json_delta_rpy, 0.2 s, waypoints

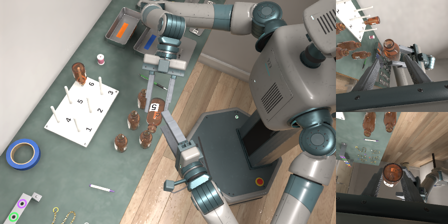R 541 27 275, 30 75 -58, -91 41 7, 47. L 524 76 284, 19 -96 -19, 4 -18 98, 70. Camera 713 433 1173, -21 -39 -90, -97 23 12

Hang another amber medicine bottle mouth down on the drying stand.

{"right": {"position": {"x": 28.5, "y": -13.1, "z": -1.8}, "rotation": {"roll": -6.8, "pitch": -6.8, "yaw": 7.7}, "grip": 0.28}, "left": {"position": {"x": 2.2, "y": 26.2, "z": 3.2}, "rotation": {"roll": 8.0, "pitch": -5.5, "yaw": -1.2}}}
